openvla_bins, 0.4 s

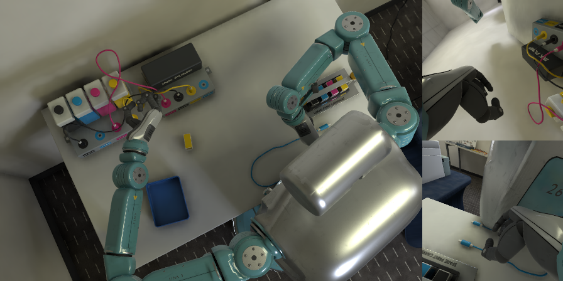R 314 -27 1347, 36 -4 93, 36 93 -10, 11, tips 18 28 107, 18 65 108, 6 43 74. L -199 -116 1172, -47 -78 42, -83 55 8, 10, tips 17 -29 106, 17 -65 108, 7 -43 74. Base. Camera 1407, 0 -18 -98

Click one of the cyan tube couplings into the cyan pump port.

128 128 128 128 128 128 30 128 128 128 128 128 128 128 128 128 128 128 128 128 128 128 27 128 128 128 128 128 128 128 128 128 85 136 112
